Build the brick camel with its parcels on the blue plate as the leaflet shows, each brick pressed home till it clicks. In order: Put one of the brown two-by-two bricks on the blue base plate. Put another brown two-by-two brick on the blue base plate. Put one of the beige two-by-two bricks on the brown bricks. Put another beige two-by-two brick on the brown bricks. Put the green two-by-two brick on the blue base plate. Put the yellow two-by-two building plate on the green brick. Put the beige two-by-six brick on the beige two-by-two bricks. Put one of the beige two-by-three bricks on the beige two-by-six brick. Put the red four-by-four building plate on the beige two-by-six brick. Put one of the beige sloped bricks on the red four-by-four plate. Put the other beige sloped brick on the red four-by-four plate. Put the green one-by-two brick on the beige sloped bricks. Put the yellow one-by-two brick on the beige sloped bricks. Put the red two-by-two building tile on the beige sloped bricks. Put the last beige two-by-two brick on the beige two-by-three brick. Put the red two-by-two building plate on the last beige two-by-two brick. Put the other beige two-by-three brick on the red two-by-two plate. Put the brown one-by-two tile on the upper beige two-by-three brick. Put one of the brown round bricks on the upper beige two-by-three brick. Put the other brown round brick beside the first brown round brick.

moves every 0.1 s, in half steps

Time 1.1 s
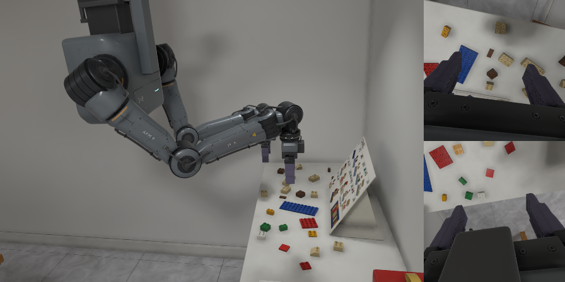C520 R552632516500600500478500402094e467598492 L545659622500600500522500598094e458616600

hold
hold
L506498501503502498500
L514494502505506494500
L522488506508510491500
L531484507513512487500
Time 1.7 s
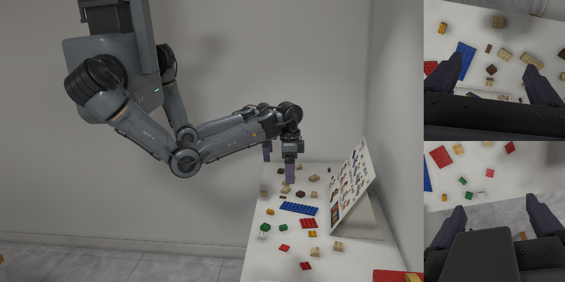C520 R552632516500600500478500402094e467598492 L548658622504600504526495596094e458616602

L539478505515516483500
L544474498517522479500
L548472493520528477500
L550470486522532476500
L552468475523536474500
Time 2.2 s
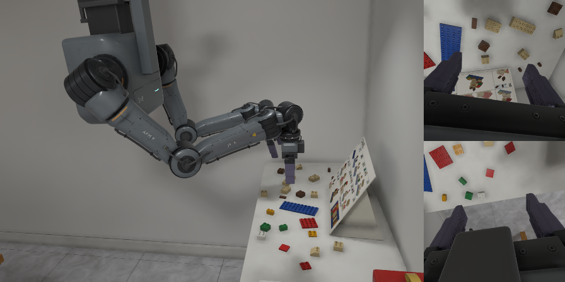C520 R552632516500600500478500402094e467598492 L560650621526595518544472585094e457615612

L552468459523542474500e498488552
L545472444524546479500e501488547
L536480432525550483500
L526486426526554485500
L517496424529556488500
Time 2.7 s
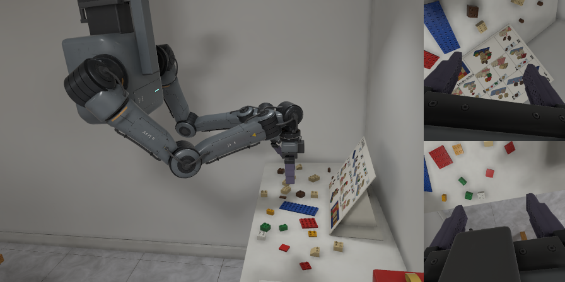C520 R552632516500600500478500402094e467598492 L571644605553582520567445549094e459611627

L501510420528558491500e516472553
L485522423528560494500e510472548
L468536429529560498500
L451550440530560499500
L435562452530562502500e510460558
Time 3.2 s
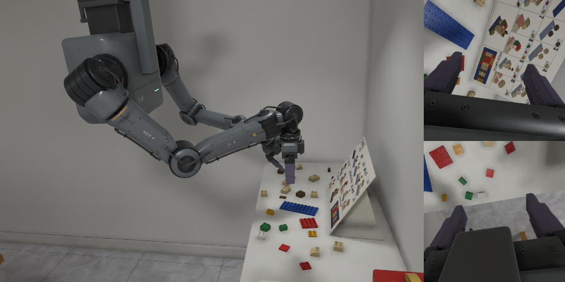C520 R552632516500600500478500402094e467598492 L565651585566575509575435489094e464601642

L415574469528560506500e507456558
L401582486526558510500e504452558
L388584506525556513500e503450553
L377584527525554516500e501446553
L368582545523550520500e501444550
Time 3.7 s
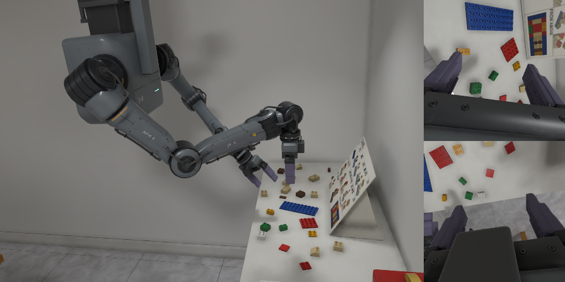C520 R552632516500600500478500402094e467598492 L537673584559581494559452435094e465588658

L361576562522546521500e498442547
L357566576520542522500e497440545
L355556587518538524500e496442541
L356544595517534525500e495442536
L358530598515530526500e493442533
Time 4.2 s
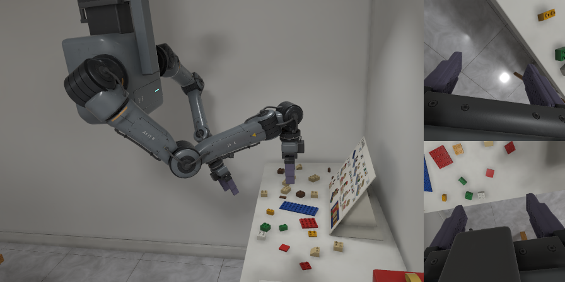C520 R552632516500600500478500402094e467598492 L497691606537593491536477409094e464572670

L362518597512526526500e492444529
L370508593511522524500e491448525
L379498589510518523500e492450522
L389490582509514521500e492454519
L402486573508512519500e494460515
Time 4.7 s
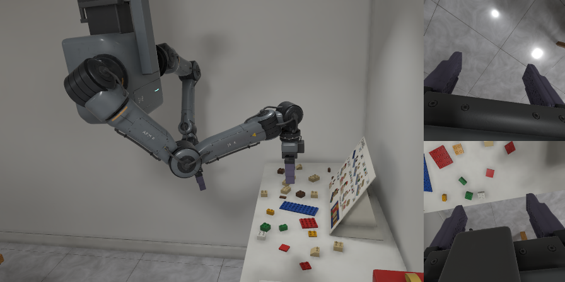C520 R552632516500600500478500402094e467598492 L462692632514599496520494402094e462558676

L415484563505510516500e494464512
L428484551504508515500
L442484540503504513500
L455486530502504509500
L470490521502502506500
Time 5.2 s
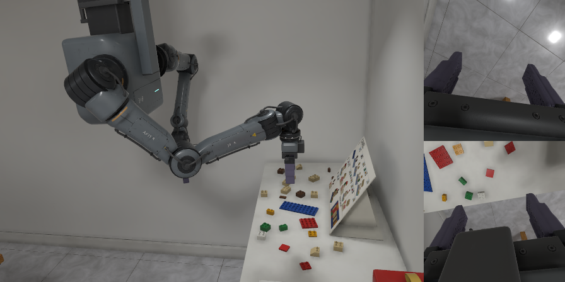C520 R552632516500600500478500402094e467598492 L444687646501600499514499401094e460550679

L486496511
hold
hold
hold
R503498498499500498500
R515492493497502492500
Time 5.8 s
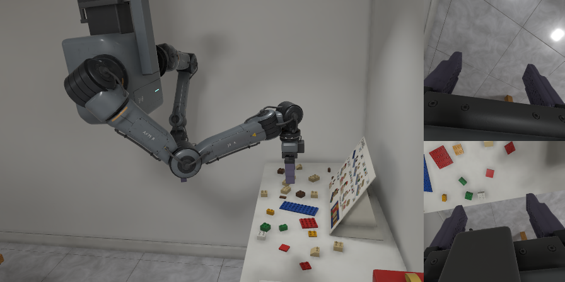C520 R552632516500600500478500402094e467598492 L442687647500600500514500401094e460549679

R530482487496506482500
R547470479495508474500
R563456474492510463500
R575440469490510455500
R583424471492510448500
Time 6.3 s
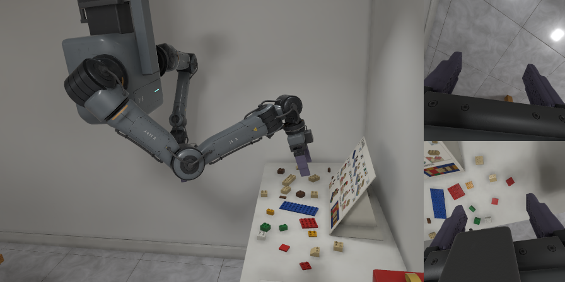C520 R566622510529595492471500404094e470597483 L442687647500600500514500401094e460549679

R586406474496508440500
R582390482498504433500e515484425
R569380492503498432500e515476415 L499500498
R553374497505492435500e513470409
R535376496508490438500e509466404
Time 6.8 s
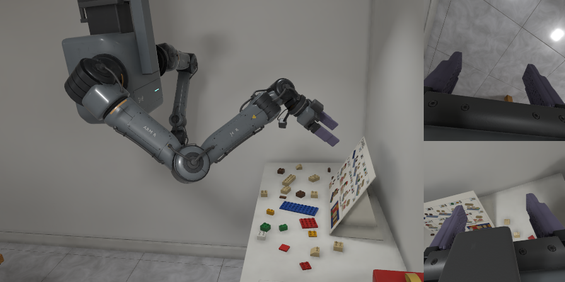C520 R586591505578562491474518405094e475591463 L442687647500600500514500401094e460549679

R517384486508488445500e503462399
R501392469507490454500e496454397
R491398446503494462500e489450397
R484402427501500466500e480446399
R476404410499506470500e472442402
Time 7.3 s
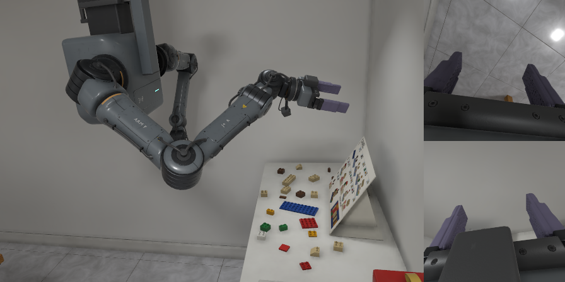C520 R586561494597524498491529405094e473578435 L442687647500600500514500401094e460549679

R469404398499510473500e465438406
R462404395499512476500e457440412
R454406399500512477500e451440421
R449412408500512477500e448440429
R446416418500510480500e447442438
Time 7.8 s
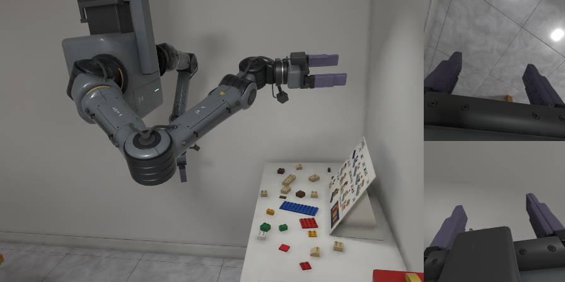C520 R574535467599500487488531406094e460561411 L442687647500600500514500401094e460549679

R442422426501510482500e445446446
R443428433501510482500e443448453
R445438442502508483500e445458462
R446446451502506486500e444462467
R451452460500506487500e452464474
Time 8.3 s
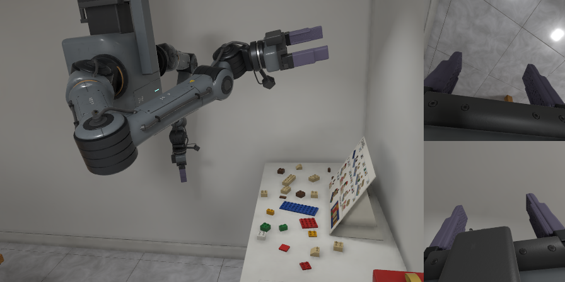C520 R558517450597485480486534407094e444548399 L442687647500600500514500401094e460549679

R459460466501506489500e458470482
R465470474501504492500
R471476479501502494500
R480484488501502494500
R489492493
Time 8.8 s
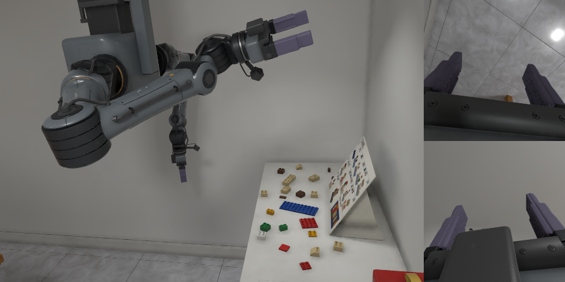C520 R549509443595478476486536408094e435543396 L442687647500600500514500401094e460549679

hold
hold
hold
hold
B502502496
B507508484
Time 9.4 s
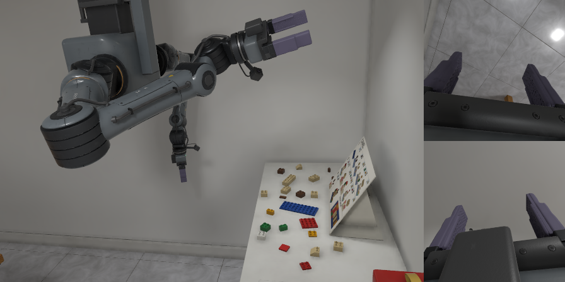C520 R549509442594477476485536408094e434543396 L442687647500600500513500401094e461549679

B515517467
R503498500 B522524452
B527529442
B530531436
B530531436
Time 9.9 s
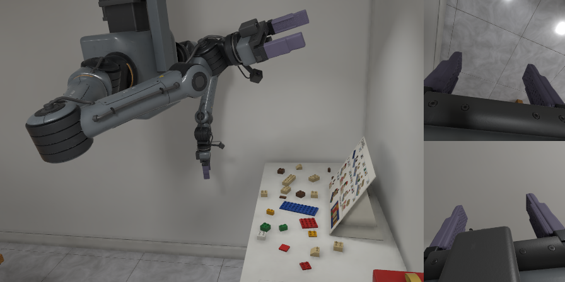C520 R544509429588477459468536412094e422543405 L477687650500600500495500400094e501549678

B528529441
B523525450
B516518464
B509509481
B503504491
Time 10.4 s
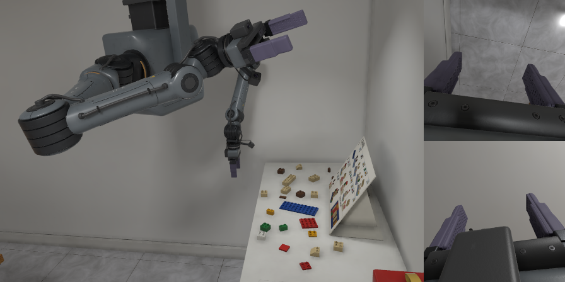C520 R538508419580477445454536419094e414543414 L509687648500600500478500402094e537549671

B503509484
B507521468
B513531452
B516538441
B517541435
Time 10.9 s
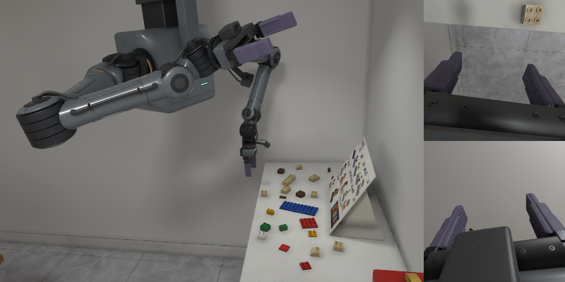C520 R529508415572477434443536426094e406543428 L532687646500600500465500406094e563549665

B517541436
B516537442
B513530453
B508520467
B502508483
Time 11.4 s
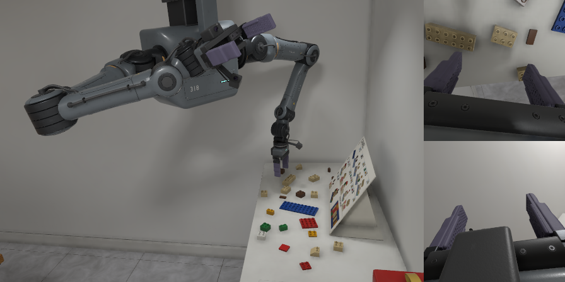C520 R517508412557477421430536439094e398543450 L566687638500600500447500415094e600549651

hold
hold
hold
hold
hold
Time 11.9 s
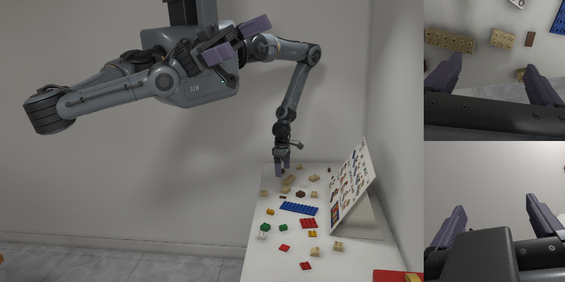C520 R515508412557477421429536439094e397543450 L566687637500600500446500416094e600549650

L502504519500500500460
L505508539500500500460
L507512568500500500460
L509518587
L510520601500500500468
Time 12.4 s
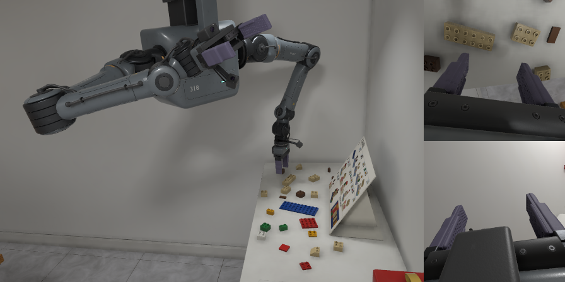C520 R515508412557477421429536439094e397543450 L567690651500600500446500416067e599550651

L511520603
L511520605
L511522603
L512526597
L511528585
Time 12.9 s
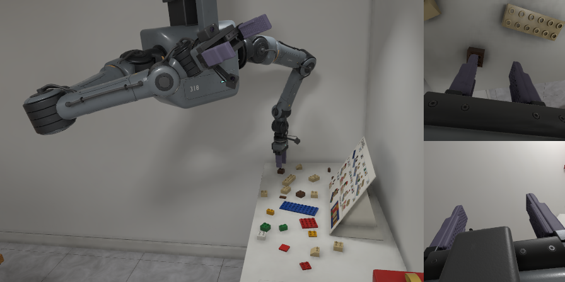C520 R515508412557477421429536439094e397543450 L571696679500600500446500416050e594560653

L505530555
L501530524
L501520504
hold
hold
